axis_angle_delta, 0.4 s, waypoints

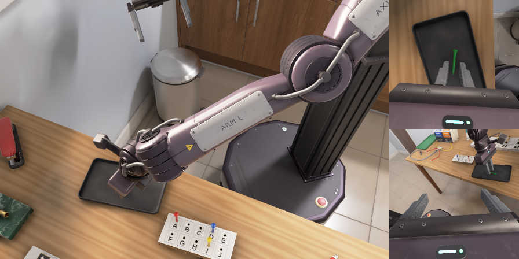R 453 -57 243, -9 85 -51, 98 -1 -19, 110. L 619 207 20, 26 -27 -93, -73 -68 -1, 21. Camera 558 636 782, -15 -57 -81, -97 25 0

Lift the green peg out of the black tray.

right position: 0.0 0.0 0.0; rotation: -0.12 -0.99 -0.08 0.1
left position: 0.0 0.0 0.0; gripper: 0.0
